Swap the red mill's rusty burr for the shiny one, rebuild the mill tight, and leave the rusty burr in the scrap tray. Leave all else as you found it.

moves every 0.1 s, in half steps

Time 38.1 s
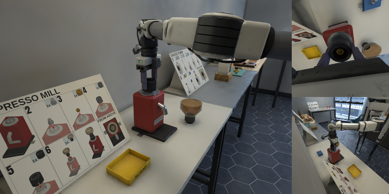C522 R502566444501600501552499585059e536509360

R497498502498386504500
R496496501497388502500
R496496501497388502500
R496494501497388502500
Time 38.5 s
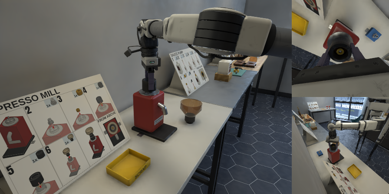C522 R502566444501600501483499599059e536506360

R497494500497394502500
R497494500498432501500e501496504
hold
R499500498500496500500
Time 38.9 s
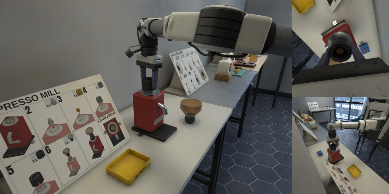C522 R501565445500600501438500578059e536505361

hold
hold
R499488498
R499474498
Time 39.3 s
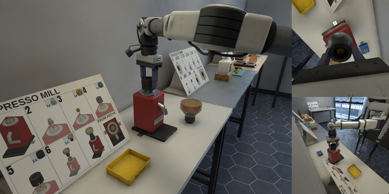C522 R501565444500600500437500578059e536505360

R500466500
R501466502500502500500
R503458500500508500500
R508450497500516500500
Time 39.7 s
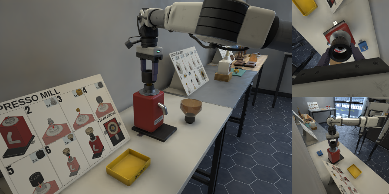C522 R502556444500600500441500580059e537501361

R531458485500526500500
R561472472499534498500
R582488460499536498500
R591496455499536498500
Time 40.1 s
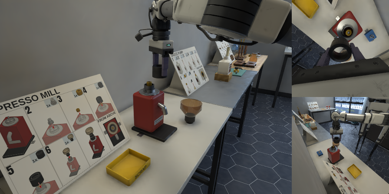C522 R515550438500600500461500592059e538497352

R595502455499538498500
R595504455499538498500
R588510458499538498500
R580518461499538498500e502514454
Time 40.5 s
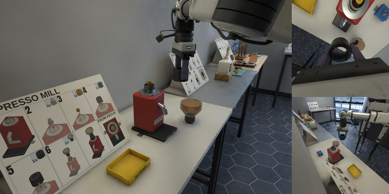C522 R534552429499600500488500599059e539495340

R570530468500538497500
R561540472500538497500
R552550476499538498500
R542562480500538500500
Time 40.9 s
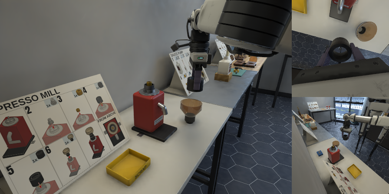C522 R546561423500600500516500599059e539500333

R530574486500538500500
R520582491499538498500
R513590494499536498500
R506598498500536500500
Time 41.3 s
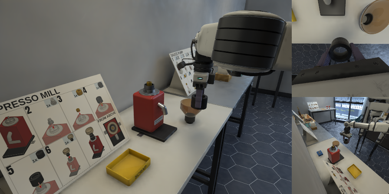C522 R550579421500600499542501591059e537509332

R502602499502538499500
R500604500502538499500
R500602500501536502500
R500598500501532502500
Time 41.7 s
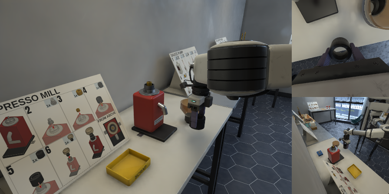C522 R550601421500600500565500576059e536520334

R500582500500520500500
R500564500
R502542499e501530502
R500524500
